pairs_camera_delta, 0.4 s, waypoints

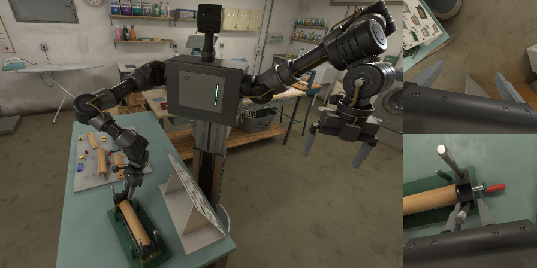R -349 282 941, -33 90 30, -60 -44 66, 32. L 347 62 528, -5 85 52, 94 22 -27, 110. Base. Camera 1668, 5 -85 -52

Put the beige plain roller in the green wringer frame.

R: position x=-9 y=-102 z=-43 rotation rx=+0.0 ry=+4.4 rz=+1.8 grip=+22 | L: position x=+0 y=+0 z=+0 | base forward=+0 left=+0 turn_left=+0.0
